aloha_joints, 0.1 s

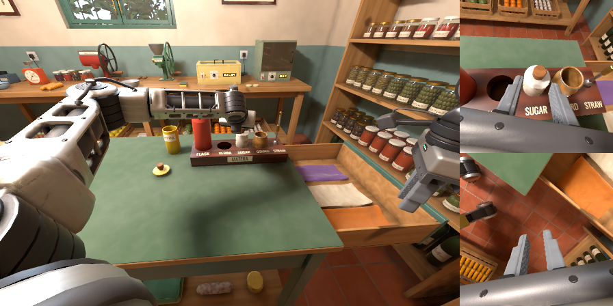R joints 114 24 -107 85 112 -87 -32, 481 -97 981, 0 -2 -100, 100 -2 0, 22. L joints 98 56 -102 96 45 -66 -103, 610 359 954, 69 32 -65, 42 -91 0, 40. Torso joints 343. Base. Head 35 34. Camera 112 51 1235, 67 48 -57, 58 -81 0
[1.707, 0.976, -1.783, 1.672, 0.790, -1.160, -1.793, 0.36, 1.983, 0.412, -1.864, 1.477, 1.948, -1.514, -0.559, 0.20, 0.343, 0.000, 0.000, 0.000, 0.619, 0.601]

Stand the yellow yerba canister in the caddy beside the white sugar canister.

[1.714, 0.986, -1.779, 1.695, 0.795, -1.177, -1.792, 0.36, 1.983, 0.412, -1.864, 1.477, 1.948, -1.514, -0.559, 0.20, 0.343, 0.000, 0.000, 0.000, 0.619, 0.601]
